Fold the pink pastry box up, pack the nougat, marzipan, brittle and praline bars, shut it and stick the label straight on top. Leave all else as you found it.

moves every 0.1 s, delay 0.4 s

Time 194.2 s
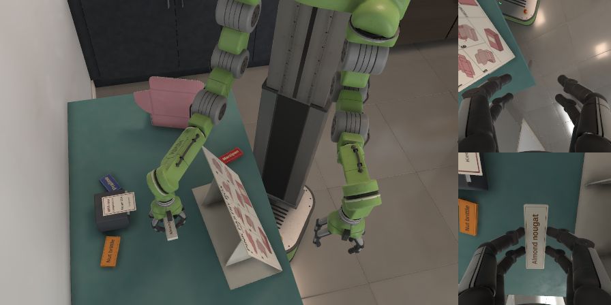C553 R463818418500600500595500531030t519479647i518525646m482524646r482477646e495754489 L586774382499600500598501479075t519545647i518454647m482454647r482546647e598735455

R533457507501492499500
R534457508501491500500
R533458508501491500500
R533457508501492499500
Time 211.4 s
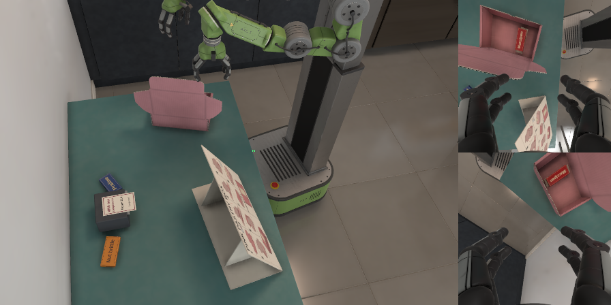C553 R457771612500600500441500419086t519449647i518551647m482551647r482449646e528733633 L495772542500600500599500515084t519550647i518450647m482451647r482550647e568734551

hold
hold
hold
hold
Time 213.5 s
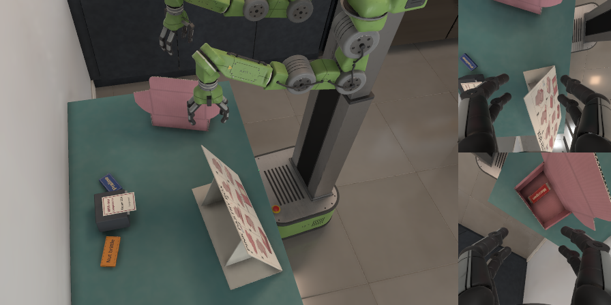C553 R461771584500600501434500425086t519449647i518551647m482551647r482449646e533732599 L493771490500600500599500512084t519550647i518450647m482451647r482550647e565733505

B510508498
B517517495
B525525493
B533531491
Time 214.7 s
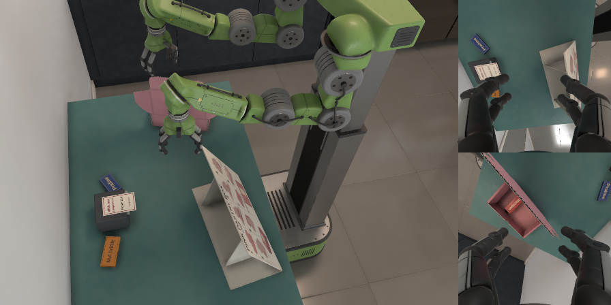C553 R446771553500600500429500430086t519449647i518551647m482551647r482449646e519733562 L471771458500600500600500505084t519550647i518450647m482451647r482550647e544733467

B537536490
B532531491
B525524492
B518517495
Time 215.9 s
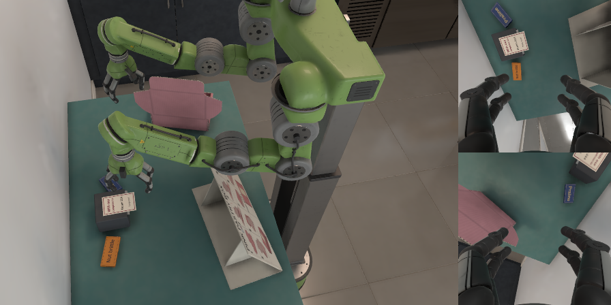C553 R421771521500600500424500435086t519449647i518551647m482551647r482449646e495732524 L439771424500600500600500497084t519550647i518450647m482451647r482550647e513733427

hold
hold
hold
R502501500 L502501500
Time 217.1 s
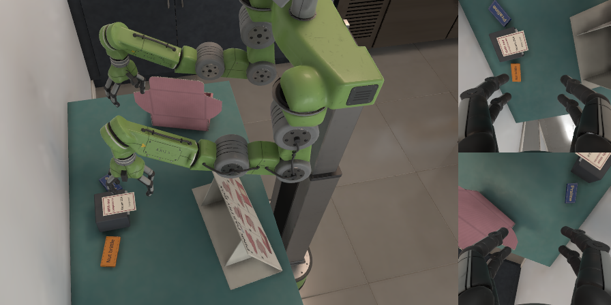C553 R421777521500600500424500435086t519449647i518551647m482551647r482449646e494739524 L438777424500600500600500497084t519550647i518450647m482451647r482550647e512739427

R501507500e497509499 L501507500e497509499
hold
hold
Re498501499 Le498501499
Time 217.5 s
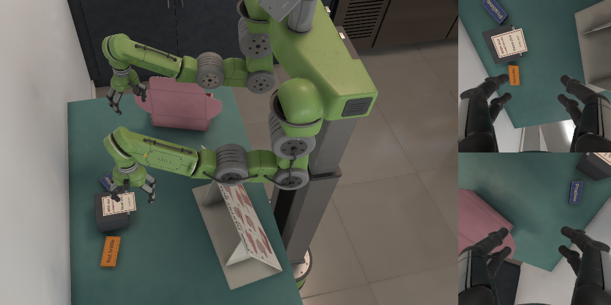C553 R421788521500600500424500435086t519449647i518551647m482551647r482449646e495749524 L439788424500600500600500497084t519550647i518450647m482451647r482550647e512749427

hold
R500501498 L500501499
R494509483 L491510492
R487520467 L482522485
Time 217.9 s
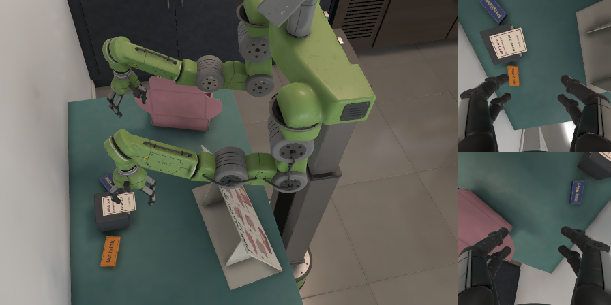C553 R421789521500600500424500435086t519449647i518551647m482551647r482449646e494751524 L439790424500600500600500497084t519550647i518450647m482451647r482550647e512752427

R483526458500499500500 L476528481e481509492
R483528455 L474529479
R484527456 L475528480
R484525457 L477527481
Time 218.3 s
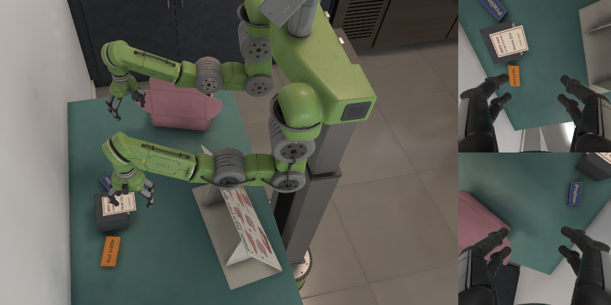C553 R419792516500600500424500435086t519449647i518551647m482551647r482449646e493752523 L436793422500600500600500497084t519550647i518450647m482451647r482550647e510753427

R485525458499499502500 L478527481
R485527458 L477528481
R485529459 L479531483
R485532462 L482534486
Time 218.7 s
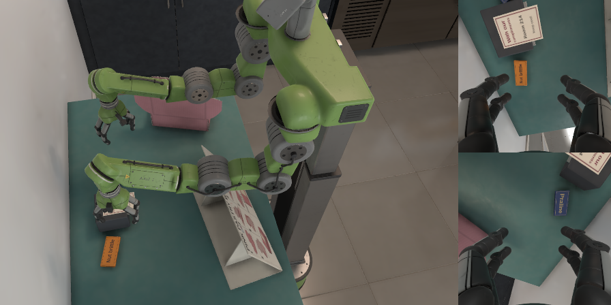C553 R410805498501600501424501435086t519449647i518551647m482551647r482449646e485757516 L424806414501600500600499497084t519550647i518450647m482451647r482550647e501757423

R490540474 L489537491
R496545487499499501500 L496538496
R500531496 L501525500
L502509501
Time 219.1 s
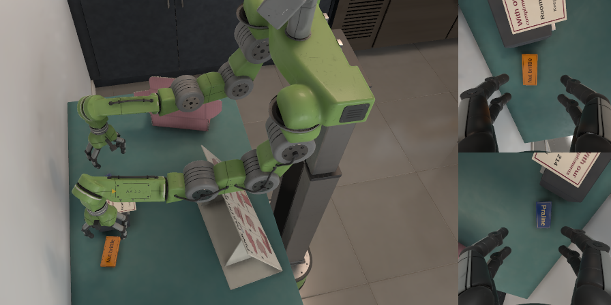C553 R402817480501600501425501434086t519449647i518551647m482551647r482449646e476758507 L414819407501600500600499497084t519550647i518450647m482451647r482550647e491759419

R502500501
L502499501
hold
hold
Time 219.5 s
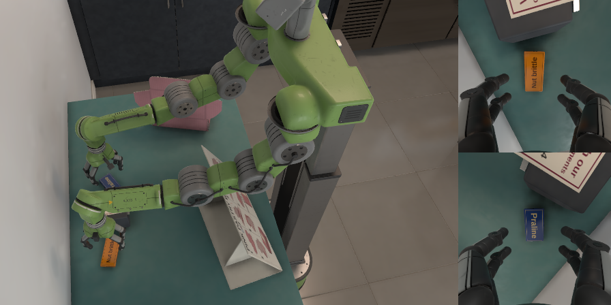C553 R400832475501600500425501434086t519449647i518551647m482551647r482449646e472761502 L412832405500600500600500497084t519550647i518450647m482451647r482550647e488762418

hold
L500499501
L501499501
hold
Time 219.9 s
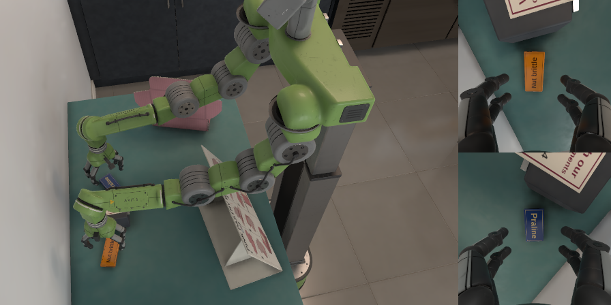C553 R400832475500600500425500434086t519449647i518551647m482551647r482449646e472761503 L412832405500600500600500497084t519550647i518450647m482451647r482550647e488762418

hold
hold
R502514499t500506500i500495500m500495500r500505500 L501514501t499493500i500504500m500504500r500495500
R503528498 L502528501
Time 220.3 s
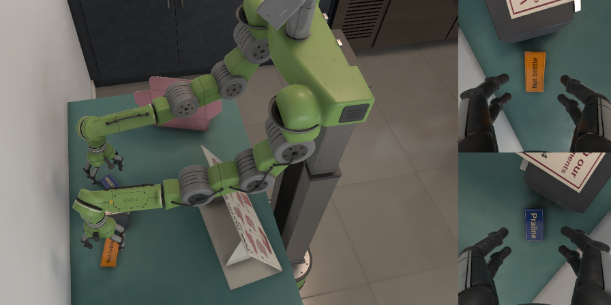C553 R400832475500600500425500434086t519449647i518551647m482551647r482449646e472761503 L412832405500600500600500497084t519550647i518450647m482451647r482550647e488762418

R503532499r500505500 L502531500r500495500
R502528499i500495500m500495500r500505500 L501528500t500499500i500504500m500504500r500495500
R502525500i500495500m500495500r500505500 L502525501i500504500m500504500r500495500
R502522501i500495500m500495500r500505500 L502522501t500499500i500504500m500504500r500495500
R502513501t500502500i500495500m500495500r500505500 L502513501t500496500i500505500m500504500r500495500
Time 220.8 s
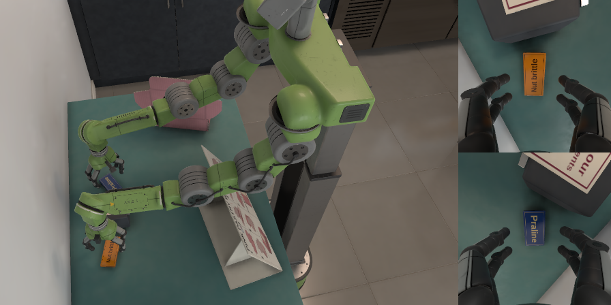C553 R400838474500600500425500434079t519454647i518548647m482548647r482452646e472762502 L412838405500600500600500497077t518545647i518452647m482453647r482547647e487763418

Rt500503500i500495500m500495500r500505500 Lm500505500r500495500
Rt500504500i500495500m500495500r500505500 Lt500495500i500505500m500505500r500495500
Rt500505500i500495500m500495500r500505500 Lt500495500m500505500r500495500
Rt500505500i500495500m500495500r500505500 Lt500495500i500505500m500505500r500495500
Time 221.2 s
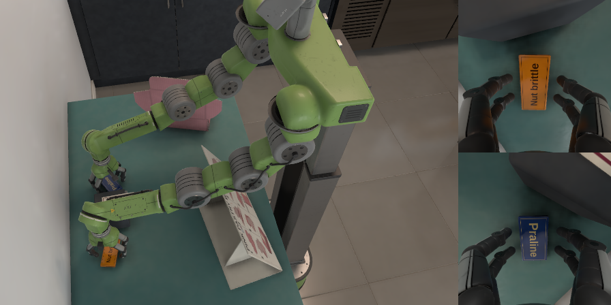C553 R400850474500600500425500433072t519455647i518543647m482543647r482458646e469763501 L412850405500600500600500497072t518544647i518456647m482457647r482541647e485764418

Rt500505500i500495500m500495500r500505500 Lt500495500i500505500m500505500r500495500
Rt500505500i500495500m500495500r500505500 Lt500495500i500505500m500505500r500495500
Rt500505500i500495500m500495500r500505500 Lt500495500i500505500m500505500r500495500
Rt500506500i500495500m500495500r500505500 Lt500495500i500505500m500505500r500495500
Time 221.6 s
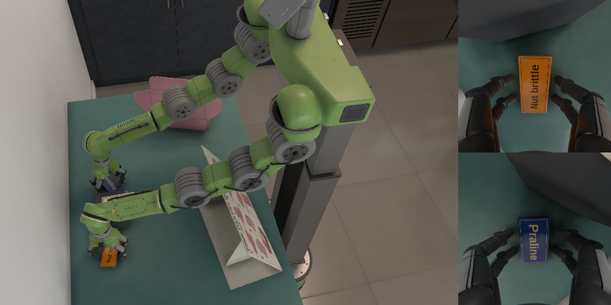C553 R401851474500600500425500434063t519459647i518538647m482537647r482462646e469764501 L412851405499600500600501497062t518538647i518460647m482462647r482537646e485765418

Rt500506500i500495500m500495500r500505500 Lt500494500i500505500m500506500r500495500
Rt500506500i500495500m500499500r500500501 Lt500494500i500505500m500501500r500495500
R502498501t500503499i500497499m500496499r500503499 L502499500t500498499i500502499m500503499r500498499
R501484501t500506498i500491498m500491498r500508498 L502485500t500495498i500508498m500509498r500493498
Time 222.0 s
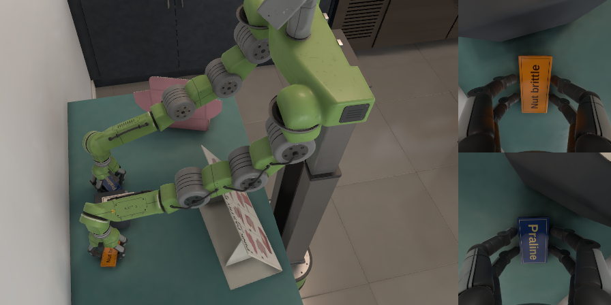C553 R400851474500600500425500434052t519465647i518534647m482533647r482466646e469764501 L412851405499600500600501497052t518532647i518464647m482466647r482533646e485765418

R501468500t500507497i500488497m500488497r500511497 L502469500t500493497i500512497m500513497r500490497
R502459500t500508498i500489498 L502459501t500492498i500511498r500490498
R503459501 L503458501m500511498e503495501
R502459501t500507499 L502458501
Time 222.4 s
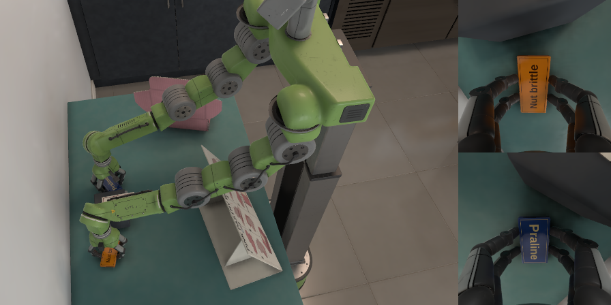C553 R401850474500600500425500433047t519469647i518531647m482531647r482468647e469764501 L412850405500600500600500497048t518530647i518466647m482467647r482530647e485764418

R501462501e499491500 L501462501
R500477500e498496499 L500477500
R500491500e497497499 L500491500
Re497497499
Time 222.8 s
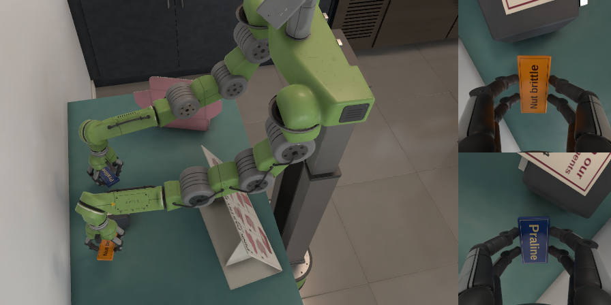C553 R401834474499600500425499434046t519469646i518531646m482530646r482469646e473762502 L412834405499600500600501497046t518529646i518468646m482468646r482530646e489764418

hold
R502499501
hold
L502498501
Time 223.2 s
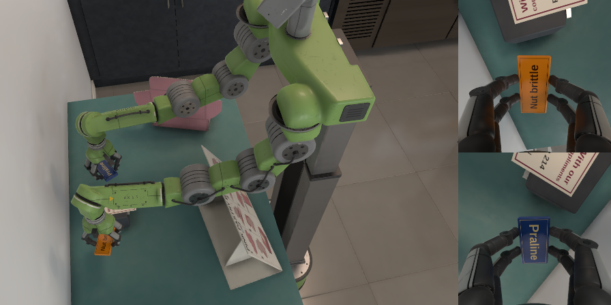C553 R400826474500600500425499434046t519469647i518531646m482530646r482469646e473760502 L412826405499600500600501497046t518529646i518468646m482468646r482530646e489761418

R502499501 L503498501
L502498501
hold
hold
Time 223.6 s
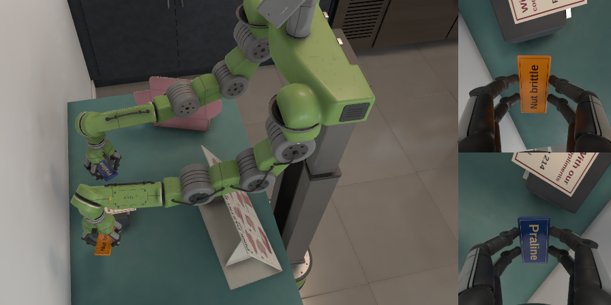C553 R401826474500600500425500434046t519469647i518531646m482530646r482469646e473760502 L412826405500600500600500497046t518529646i518468646m482468646r482530646e489761418

hold
R502480503500498501500 L502478504500502501500
R503461506500495502500 L502458509499507501500
R504455513501490503500 L504454518498515503500
R504458521502484504500 L505458528497522504500
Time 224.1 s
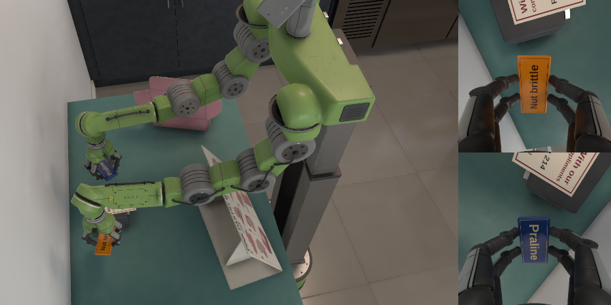C553 R401826474500600500425500434046t519469647i518531646m482530646r482469646e473760502 L412826405500600500600500497046t518529646i518468646m482468646r482530646e489761418

R504460525502480505500 L504461533497527504500
R504461527502478505500 L503462535497529505500
R504462528503478505500 L504463535497529505500
R504462528503477505500 L504463534497530505500
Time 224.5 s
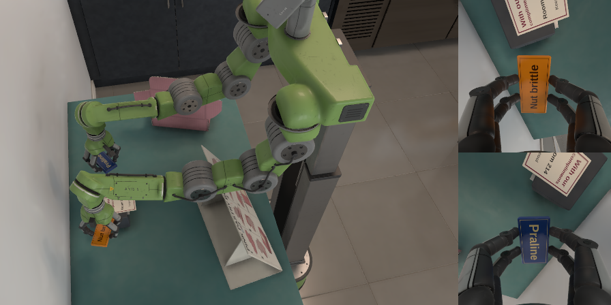C553 R401813476497600500431498428046t519469647i518531647m482530646r482469646e476758504 L412812409496600499599503486046t518529646i518468646m482468646r482530646e491759421

R504462527503477505500 L504463534497530505500
R504462527503477506500 L504463535497530505500
R504462528503478506500 L504462534497529505500e498492513
R504462528503478506500e500496507 L504462534496529505500e498489512
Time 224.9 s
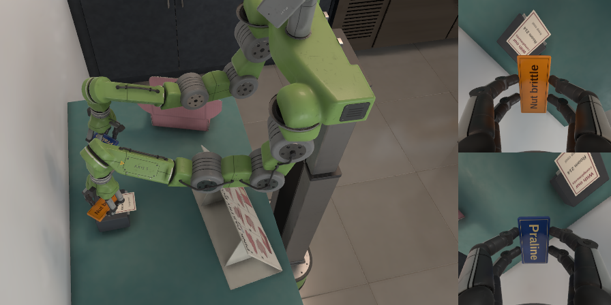C553 R403797488488599501457496410046t519469647i518531646m482530646r482469646e481757509 L414796423487599497584509447046t518529646i518468646m482468646r482530646e496757427

R504462528503477505500e497500506 L504463534496529505500e500483512
R503465526503479505500e494500506 L504466531497527504500e501479510
R502477516502487503500 L503478519499517503500
R502491505 L502492506500506501500
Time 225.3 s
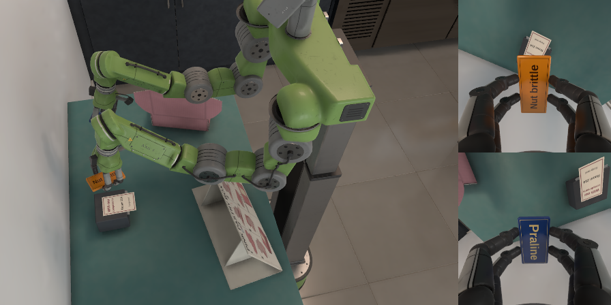C553 R404781499479598499490497401046t519469647i518531646m482530646r482469646e484755515 L416780438478598500552512416046t518529646i518468646m482468646r482530646e498754433

R502498500500499500500
hold
R501499499
hold
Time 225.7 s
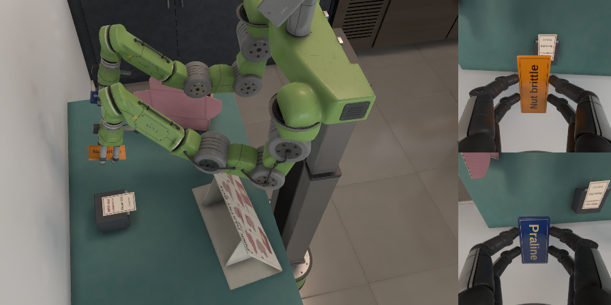C553 R405767509472596496518501402046t519469647i518531646m482530646r482469646e484754519 L417767451472596505518510402046t518529646i518468646m482468646r482530646e499748437

hold
B496496502
B489489504
R503498501500500500500 B481481508
